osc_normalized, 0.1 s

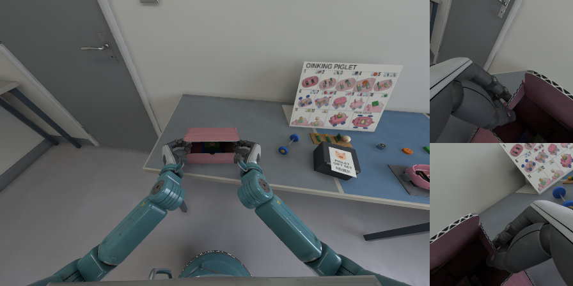R 531 -93 857, 78 51 -37, 55 -84 0, 7, tips 14 32 125, 20 56 127, 4 53 125. L 531 103 857, 78 -51 -37, -55 -83 0, 8, tips 15 -35 125, 23 -59 127, 4 -56 125. Base. Camera 175 -1 1284, 65 -1 -76, -2 -100 0

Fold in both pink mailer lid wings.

[0.000, 0.000, 0.000, 0.000, 0.000, 0.000, 0.66, 0.000, -0.022, 0.000, -0.002, 0.044, 0.000, 0.001, 0.039, -0.002, 0.000, 0.000, 0.000, 0.000, 0.000, 0.000, 0.69, -0.001, 0.025, 0.000, -0.001, -0.028, 0.000, 0.000, -0.028, -0.002, 0.000, 0.000, 0.000]
